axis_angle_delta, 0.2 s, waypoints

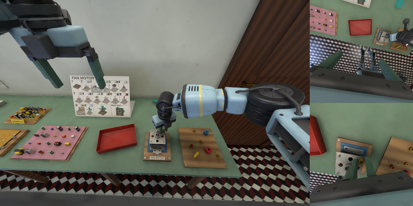R 474 -34 110, 0 -1 -100, 44 -90 1, 23. L 377 212 463, 0 0 -100, 0 -100 0, 110. Base. Head 2 42. Camera 145 3 608, 74 3 -67, 3 -100 0

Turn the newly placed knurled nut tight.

right position: 0.0 -0.1 -0.1; rotation: 0.00 0.00 1.00 16.0
left position: 0.1 -0.1 0.0; rotation: 0.70 -0.43 -0.57 0.1
base: 0.0 0.0 0.0
